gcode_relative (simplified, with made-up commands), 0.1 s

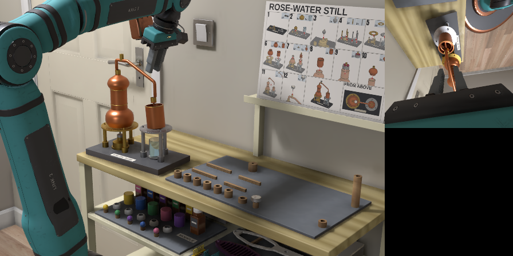R 423 185 295, -9 33 -94, -96 -26 0, 23. Camera -443 -1133 598, 58 76 -29, 80 -61 0

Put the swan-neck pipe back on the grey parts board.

G91 G1 X0.2 Y-0.6 Z-7.0 A0.0 B0.0 C0.2 S23.5
